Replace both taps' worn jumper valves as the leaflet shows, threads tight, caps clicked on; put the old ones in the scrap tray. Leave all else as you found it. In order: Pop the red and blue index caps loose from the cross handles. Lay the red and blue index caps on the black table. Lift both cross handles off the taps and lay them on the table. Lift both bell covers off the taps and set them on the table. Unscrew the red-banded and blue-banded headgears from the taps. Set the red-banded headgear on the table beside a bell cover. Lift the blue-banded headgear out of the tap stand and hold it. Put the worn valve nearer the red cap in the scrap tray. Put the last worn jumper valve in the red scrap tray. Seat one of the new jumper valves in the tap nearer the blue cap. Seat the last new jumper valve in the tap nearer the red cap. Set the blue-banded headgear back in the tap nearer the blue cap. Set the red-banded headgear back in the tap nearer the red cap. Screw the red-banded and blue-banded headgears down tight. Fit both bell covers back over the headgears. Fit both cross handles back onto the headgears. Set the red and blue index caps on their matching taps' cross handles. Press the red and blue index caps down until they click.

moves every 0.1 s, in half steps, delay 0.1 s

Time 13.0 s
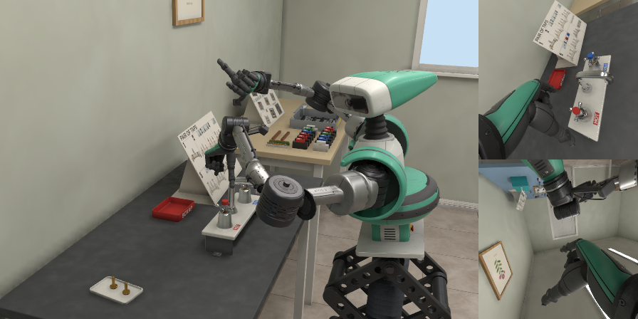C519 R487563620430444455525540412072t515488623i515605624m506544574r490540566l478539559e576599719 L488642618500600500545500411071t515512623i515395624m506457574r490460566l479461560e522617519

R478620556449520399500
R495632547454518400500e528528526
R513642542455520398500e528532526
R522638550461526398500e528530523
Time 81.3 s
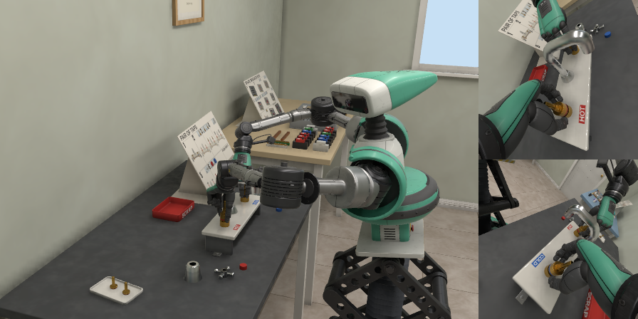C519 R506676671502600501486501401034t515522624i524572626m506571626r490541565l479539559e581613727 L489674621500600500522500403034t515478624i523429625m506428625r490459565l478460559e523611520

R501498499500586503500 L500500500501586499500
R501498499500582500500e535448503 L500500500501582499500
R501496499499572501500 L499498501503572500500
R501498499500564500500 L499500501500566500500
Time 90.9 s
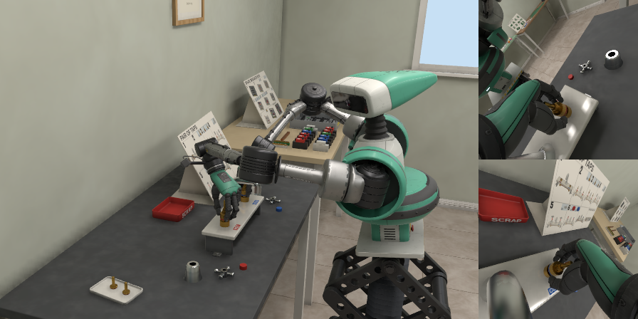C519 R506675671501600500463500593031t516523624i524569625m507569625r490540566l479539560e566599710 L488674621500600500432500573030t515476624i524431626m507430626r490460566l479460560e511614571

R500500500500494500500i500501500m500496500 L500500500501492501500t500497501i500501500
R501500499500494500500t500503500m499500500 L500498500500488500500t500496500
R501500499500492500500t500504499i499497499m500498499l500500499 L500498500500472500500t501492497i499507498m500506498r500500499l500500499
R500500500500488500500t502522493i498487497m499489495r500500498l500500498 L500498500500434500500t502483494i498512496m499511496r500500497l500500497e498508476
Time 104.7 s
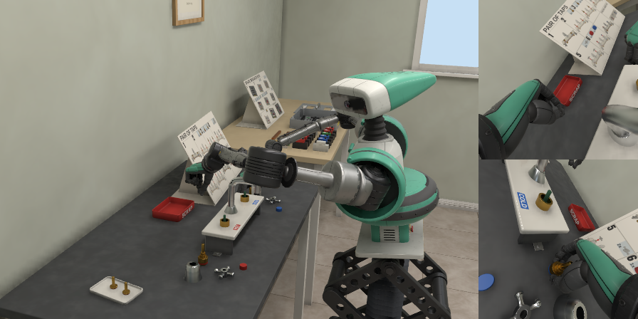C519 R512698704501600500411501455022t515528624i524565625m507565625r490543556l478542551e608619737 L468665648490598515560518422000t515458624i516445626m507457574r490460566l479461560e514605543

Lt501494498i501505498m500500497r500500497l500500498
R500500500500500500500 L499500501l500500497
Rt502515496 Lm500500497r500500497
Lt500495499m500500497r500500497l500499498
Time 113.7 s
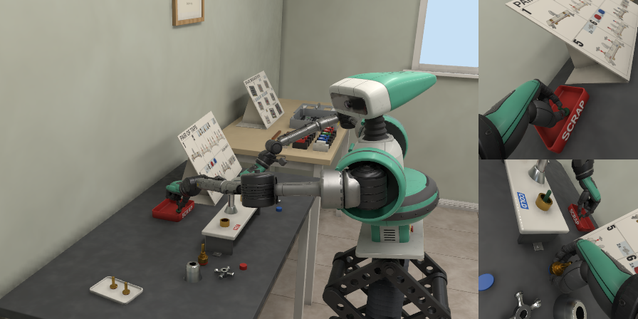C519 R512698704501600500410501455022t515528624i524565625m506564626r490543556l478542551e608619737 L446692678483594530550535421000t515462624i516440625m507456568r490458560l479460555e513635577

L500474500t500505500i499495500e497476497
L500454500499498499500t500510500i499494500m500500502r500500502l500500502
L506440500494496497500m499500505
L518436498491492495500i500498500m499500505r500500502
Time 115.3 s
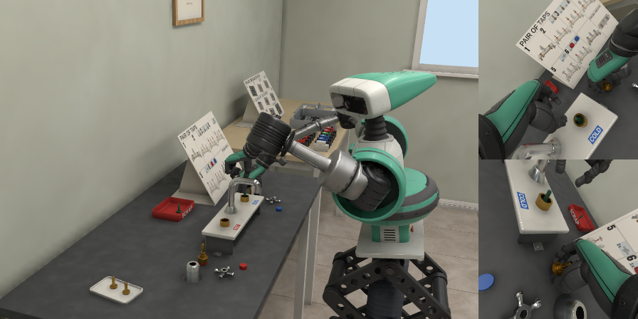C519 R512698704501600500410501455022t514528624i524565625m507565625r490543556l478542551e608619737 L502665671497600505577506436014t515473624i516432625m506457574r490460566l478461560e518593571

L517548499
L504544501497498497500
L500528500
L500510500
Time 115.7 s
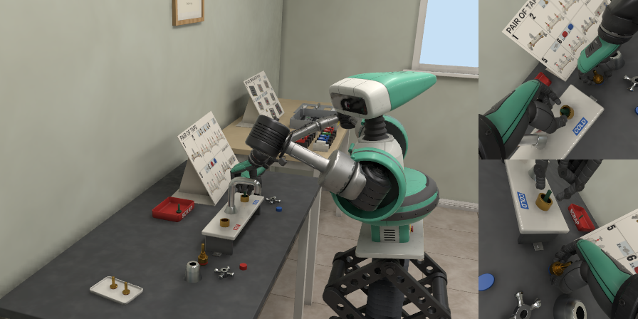C519 R512698704501600500410501455022t514527624i524565625m507565625r490543556l478542551e608619737 L506673671501600502579500439014t515473624i516432625m506457574r490460566l478461560e517595575

L500502500
hold
hold
L504502498t500496500i499504500
L507502498
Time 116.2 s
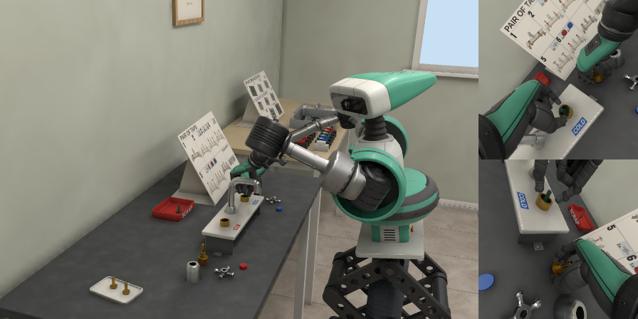C519 R512698704501600500410501455022t514527624i524565625m507565625r490543556l478542551e608619737 L506675671501600501579500439013t515473624i515432625m506457574r490460566l478461560e517596575

Rt502514496i498491497 Lt500496500i500504500
Lt500496500i500504500
L500500500i500504500
Lt500496500i500504500
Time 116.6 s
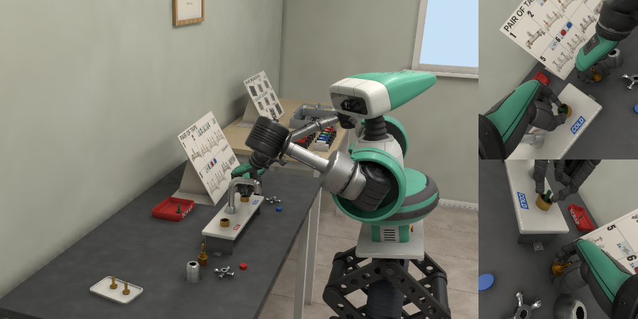C519 R512698704501600500410501455022t514527624i523565625m507565625r490543556l478542551e608619737 L506675671501600501579500439005t515468624i515438625m506457574r490460566l478461560e517596575

Lt500496500i501505500
Lt500496500i501505500
Lt500496500i501505500
Lt500496500
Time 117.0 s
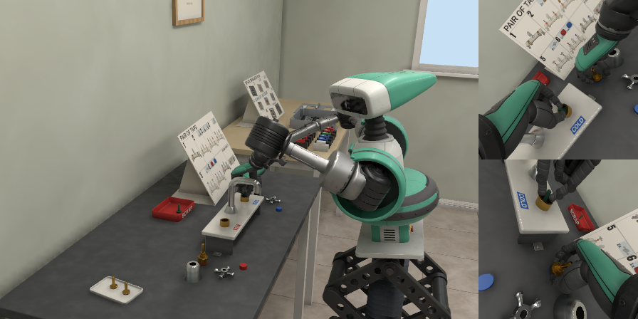C519 R512698704501600500410501455022t514527624i523565625m507565625r490543556l478542551e608619737 L506675671501600501579500439000t515464624i516443626m506457574r490460566l478461560e517596575

Lt500497499i500503499
Lt501495498i501506498m500500497r500500497l501499498
hold
Lt501493498i501507498m500500497r500500497l501500497
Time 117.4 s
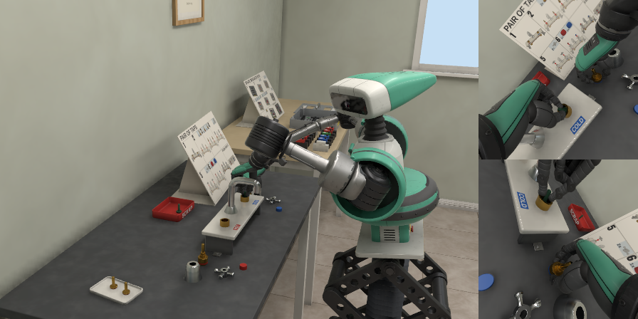C519 R512698704501600500410501455022t514527624i523565625m507565625r490543556l478542551e608619737 L506675671501600501579500439000t515463624i516444626m506457574r490460565l479461559e517596575

Lm500500497r500500497l500500498
Lm500500497l500500498
hold
L500498500t500494498m500500497r500499498l500499498
L500486500
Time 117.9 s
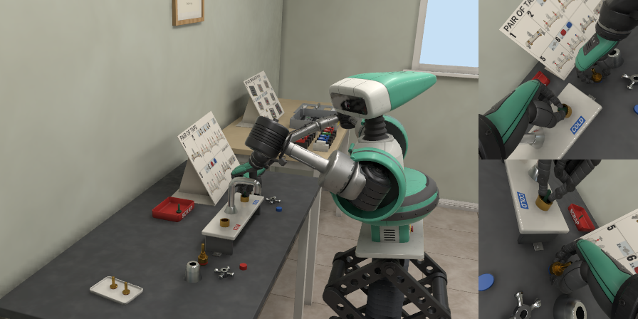C519 R512698704501600500410501455022t514527624i523565625m507565625r490543556l478542551e608619737 L506675671501600501579500439000t515463624i516444626m506457569r490460561l479460556e517596575

L500472500
L500464500
L496462499501502501500e507482493
L472460498504504504500e504484481
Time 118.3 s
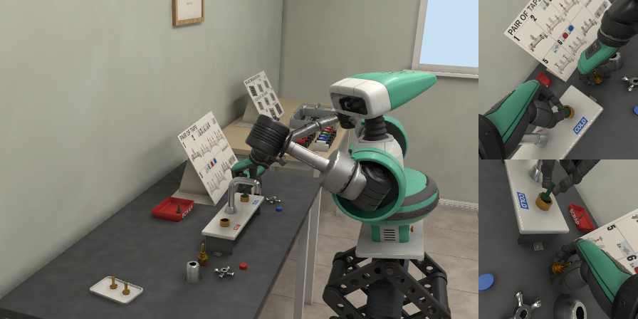C519 R512698704501600500410501455022t514527624i523565625m507565625r490543556l478542551e608619737 L506671671501600501579500439000t515463624i516444626m506457567r490459560l478459554e518595574

L446464499507506507500e499492475
L421478497509506511500
L405496497510506512500
L401508498510508510500
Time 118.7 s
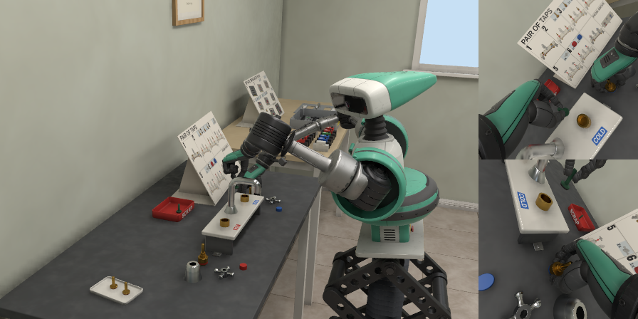C519 R512698704501600500410501455022t515527624i523565625m507564625r490543556l478542551e608619737 L495663671496600506576507436000t515463624i516444626m506457566r490459559l478459554e517593570

L401514498510508510500e485532489
L399518497509506511500e487532499
Rt502515496m499494498 L402522497509506511500e487534502
L405528497510506510500
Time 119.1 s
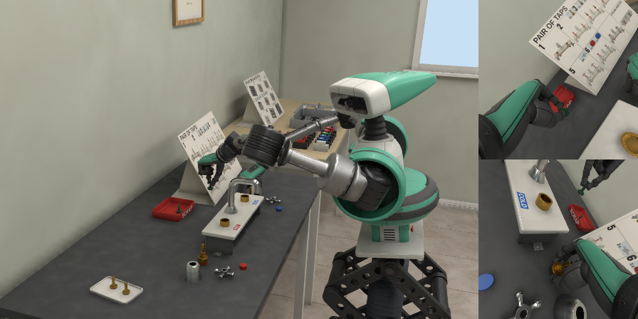C519 R512698704501600500410501455022t515527624i523565625m507564625r490543556l478542551e608619737 L476665671490599513573516433000t515463624i516444626m506457566r490459559l478459554e514600568

L405534499512506511500
L408540499512506511500
L419550499512506511500e492554523
L445550498510506510500
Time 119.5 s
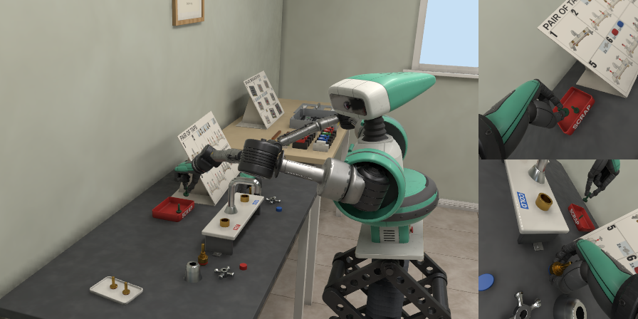C519 R512698704501600500410501455022t515527624i523565625m506564625r490543556l478542551e608619737 L452673671483596521567527431000t515463624i516444626m506457566r490459559l478459554e511611569

L472546501507504507500
L490530502504502504500
hold
hold
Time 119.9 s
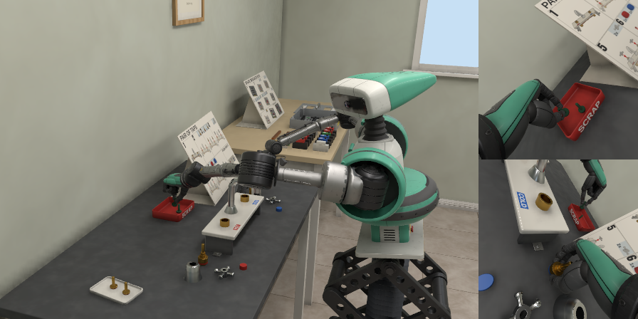C519 R512698704501600500410501455022t515527624i523565625m506564625r490543556l478542551e608619737 L444682671479594526564534431000t515463624i516444626m506457566r490459559l478459554e511619572

hold
L499526499
L499550499
L500550500
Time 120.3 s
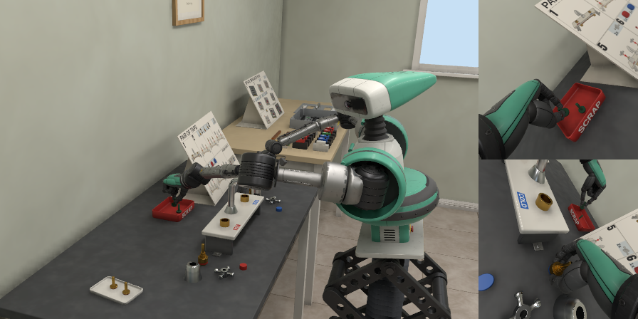C519 R512698704501600500410501455022t515527624i523565625m506564625r490543556l478542551e608619737 L444684670479594527564534431000t515463624i516444626m506457566r490459559l478459554e511620572

L501534501
L501518501t502494499m500499500r500499499
hold
hold
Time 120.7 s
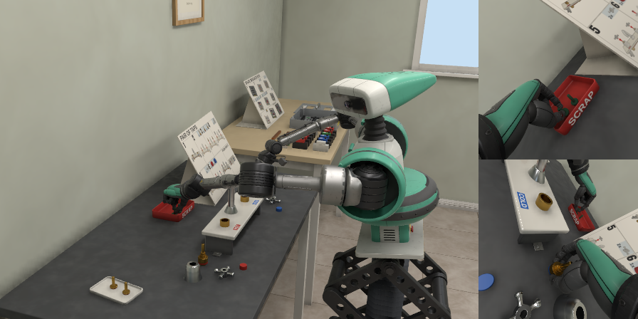C519 R512698704501600500410501455022t515527624i523565625m506564625r490543556l478542551e608619737 L444692670479594527564534431000t515463624i516444626m506456566r490459559l478459554e511626573

hold
Lt501495499i501505499
Rt501515496i499492498m501495499 L500498500t500499500i500502500
Lt500501500i500500499
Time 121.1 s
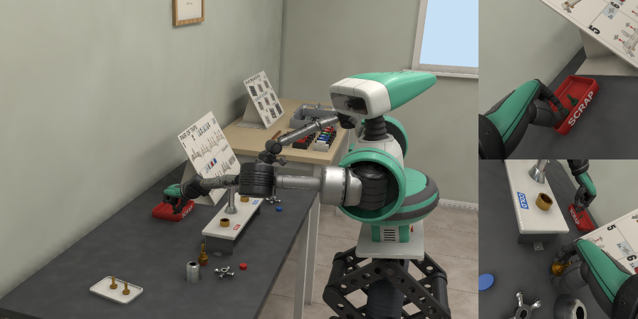C519 R512698704501600500410501455022t515527624i523565625m506564625r490543556l478542551e608619737 L444692671479594527564534431000t515462625i516444626m506456566r490458559l478459554e511626573

L500496500t500502500i500499499
Lt500502500i500498500
L499492499t500502500i499497500
L500472500t500505500i499495500m500500501r500500501l500500501e500476497
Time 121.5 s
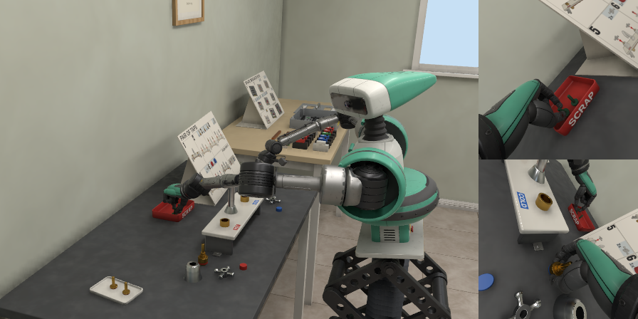C519 R512698704501600500410501455022t515527624i523565625m507564625r490543556l478542551e608619737 L444692671479594527564534431001t515465625i516442626m506456567r490458559l478459554e511626573

L500448497500498500500t500508500i499491500m500500502r500500503l500500502e500460494
L497426486497490497500i499493500m500500502r500500504l500500503
L492412471494482495500m500500502l500500502
L485420443493476493500m500500502r500500502l500500502
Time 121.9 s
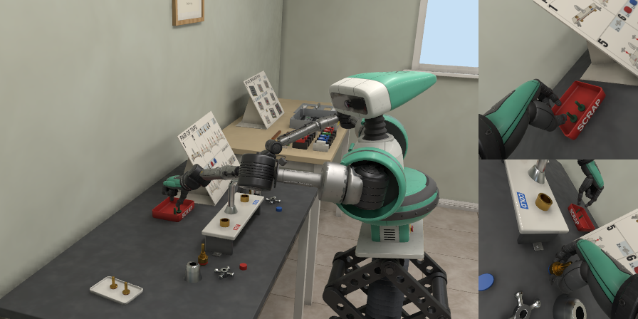C519 R512698704501600500410501455022t515527624i523565625m507564625r490543556l478542551e608618737 L444684670478594526565534432010t515471625i515436626m507456568r490459561l478459555e511618572

L478434417491474492500m500500502r500500502e505446447
L474454402493474490500m500500502e505456445
L472472395494474492500m500500502r500500502l500501501e505474439
L470490391494476492500m500500502r500501501e507484436
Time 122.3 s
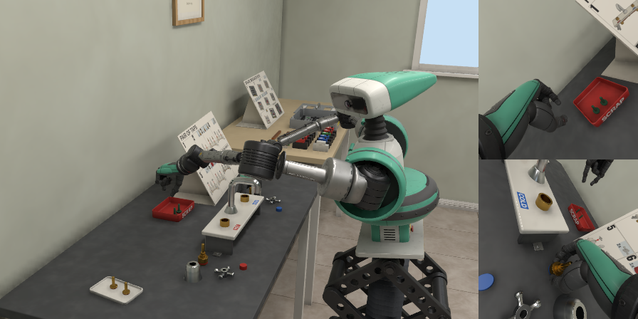C519 R512698704501600500410501455022t515527624i523565625m507564625r490543556l478542551e608619737 L439667653480596517579526445013t515473625i515433626m507456571r490459564l478459558e512607561

L470496388494478492500r500501501l501501501e506488443
L470504388495478490500m499500502r500501501e508496445
L469510389497478492500e508502447
L469514389497480492500l500500501e511506447
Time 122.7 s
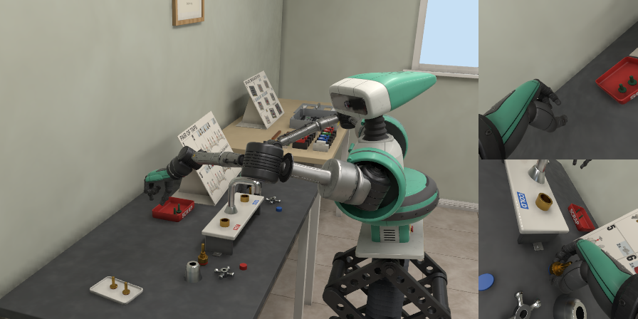C519 R512698704501600500410501455022t515527624i523565625m507564625r490543556l478542551e608619737 L434666632483598511588520457014t515473625i515433626m507456572r490460565l478461559e513605548

L472518389495482493500m500501501e511508450
L470518391495482493500e511516453
L472518392497480492500e508528456
L470520391497480492500e510526460
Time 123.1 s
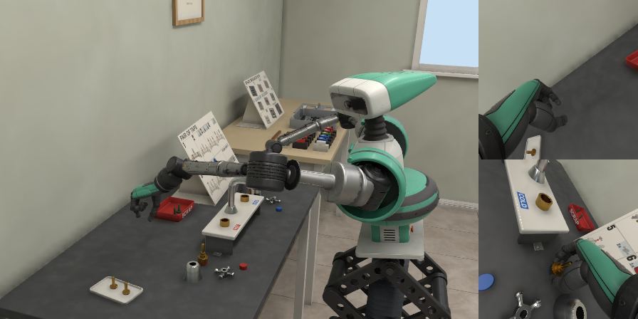C519 R512698704501600500410501455022t515527624i523565625m507564625r490543556l478542551e608619737 L427670605488599506595514472013t515473625i515433626m506457574r490460566l478461560e515607537

L470522391498482493500e510514468
L470526391498482493500
L470522394498480493500
L470526394498480493500
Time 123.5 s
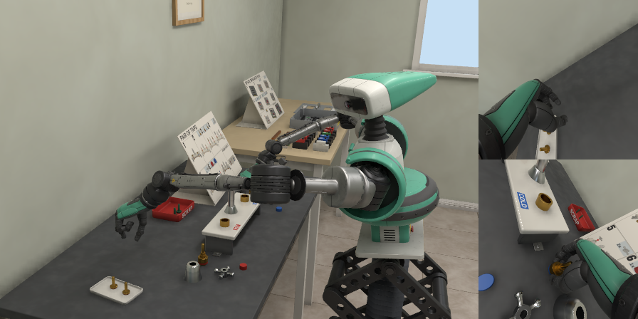C519 R512698704501600500410501455022t515527624i523565625m507564625r490543556l478542551e608619737 L421675584492600504598508484013t515473625i515433626m506457574r490460566l478461560e517612530

L473532396498480493500
L478536415498482493500
L483534438500484494500e495516509
L490522466e493506510
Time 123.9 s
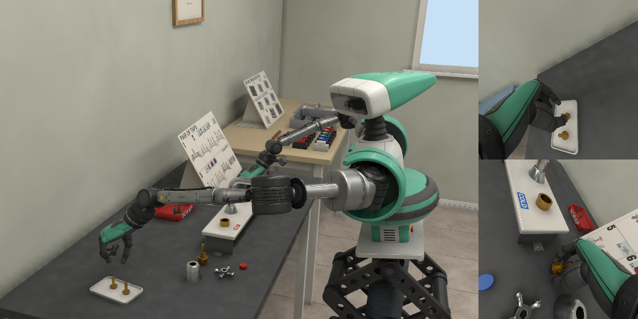C519 R512698704501600500410501455022t515527624i523565625m507564625r490543556l478542551e608619737 L415682559499600502600501500013t515473625i515433626m506457574r490460566l478461560e517618528

L495508490e499502504
L500502500
hold
hold
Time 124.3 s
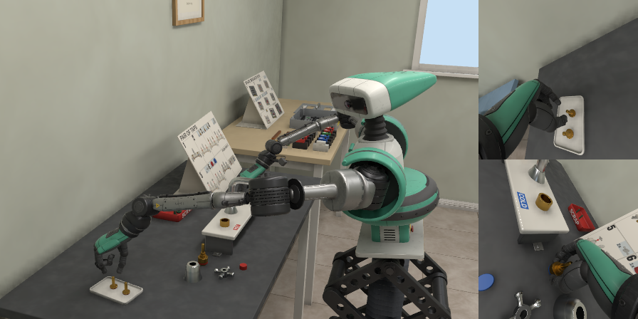C519 R512698704501600500410501455022t515527624i523565625m507565625r490543556l478542551e608619737 L414685555500600502600500504013t515473625i515433626m506457574r490460566l478461560e517619529

hold
L505516507
L507532510
L506534508
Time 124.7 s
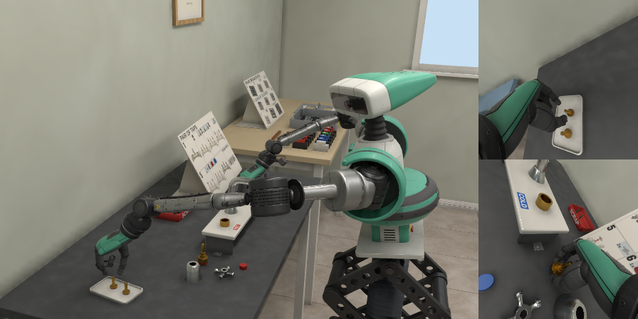C519 R512698704501600500410501455022t515527624i523565625m507565625r490543556l478542551e608619737 L414688556500600502600500504013t515473625i515433626m506457574r490460566l478461560e517619529

L503526503
L500514500
L500504500500498500500
hold
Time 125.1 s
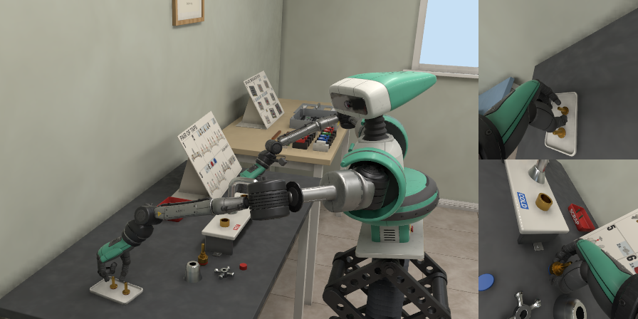C519 R512698704501600500410501455022t515527624i523565625m507564625r490543556l478542551e608619737 L414692556500600502600500504013t515473625i515433626m506457574r490460566l478461560e516621529

hold
Lt500495500i500504500
Lt500493500i501506500
Rt500515496i500492497m499494497 Lt500493500i501506500
Lt500494500i501506500
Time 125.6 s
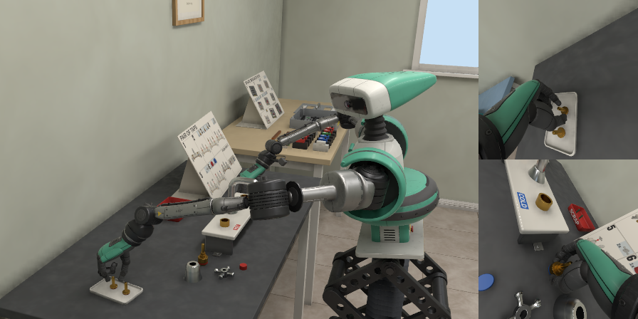C519 R512698704501600500410501455022t515527624i523565625m507564625r490543556l478542551e608619737 L415693557500600502600500504008t515469625i515436626m506457574r490460566l478461560e516621530

Lt500494500i500506500
Lt500494500i500506500
Lt500494499i501506499
Lt500496498l500500499
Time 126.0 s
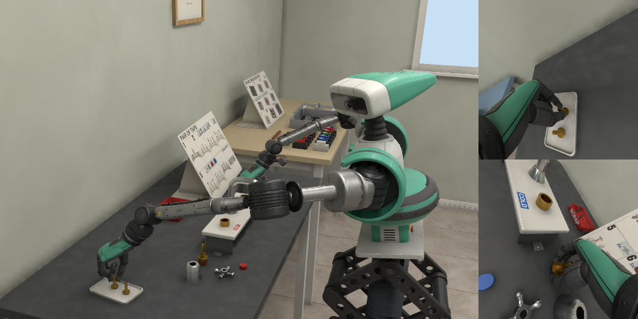C519 R512698704501600500410501455022t514527624i525564625m506564625r490543556l478542551e608619737 L415692557500600502600500504000t515463625i516443626m506457574r490460566l478461560e516621530

L500498500t500494497i501506497m500500497r500500497l501500498
L500484500l501500497
L501468501500502500500t501493498m500500497r500500497
L509450508500504500500m500500497r500500497l500500498
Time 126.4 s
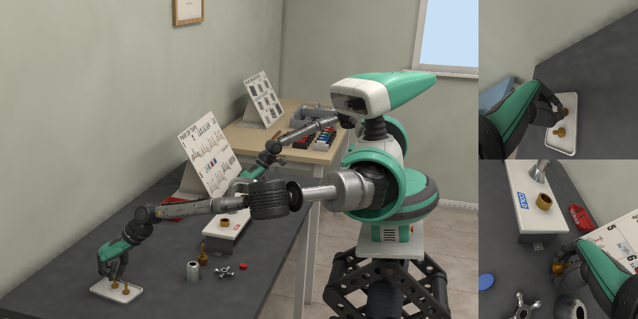C519 R512698704501600500410501455022t514527624i525564625m506564625r490543556l478542551e608619737 L415691557500600502600500504000t514462624i516444625m506457572r490460564l479461558e516621529

L518436522500508500500m500500497l500500498
L534432543500512500500m500500497r500499498e515462478
L549436562500514500500i501506498m500500497r500499498l500499498e519460477
L558444573500514497500m500499498e518468481
